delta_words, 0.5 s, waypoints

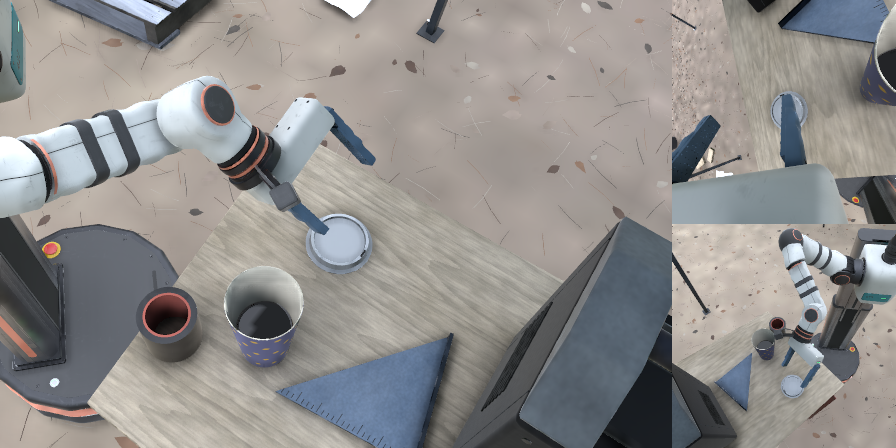R 42 776 420, 66 72 -22, -53 24 -81, 96. Camera 913, 7 88 47, 100 -8 0

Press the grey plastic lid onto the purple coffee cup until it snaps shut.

R right 20 down 65 near 6 tipnear 14 ccw 14 tipleft 4
